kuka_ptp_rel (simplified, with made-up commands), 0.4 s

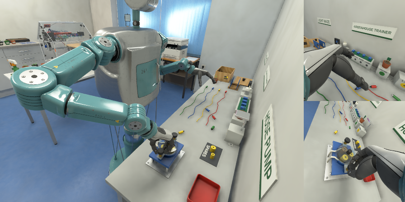R joints 57 78 -78 117 82 -36 -16, 392 -287 111, 0 -1 -100, 62 78 0, 19, tips 15 30 124, 25 65 125, 6 64 125. L joints -24 23 20 144 13 -56 79, 396 343 202, 66 -40 -63, -59 -80 -11, 96, tips 15 12 123, 21 -106 124, 4 -106 125. Torso joints 389. Base. Camera 572 -658 575, -46 74 -49, 83 55 4

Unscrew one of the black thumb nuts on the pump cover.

R: PTP_REL {A1 2.64, A2 -10.44, A3 3.97, A4 -16.76, A5 24.45, A6 -25.68, A7 -51.75}
R: GRIP(4.3)
